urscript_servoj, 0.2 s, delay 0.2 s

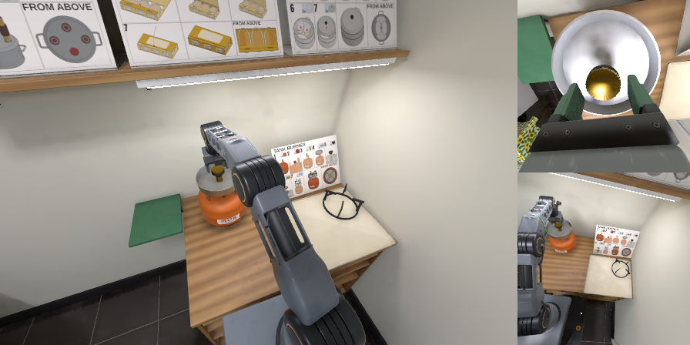R joints -11 49 54 -1 64 7, 687 115 317, 21 2 -98, 7 -100 -1, 70. Torso joints 586. Base. Camera 21 141 842, 72 -23 -66, -31 -95 0
servoj([-0.1868, 0.8613, 0.9510, -0.0206, 1.1135, 0.1216])
rq_move(66)
set_torso([0.586])
set_base([0.000, 0.000, 0.0000])

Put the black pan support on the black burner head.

servoj([-0.1012, 0.7134, 1.1525, -0.0212, 1.0875, 0.1318])
rq_move(71)
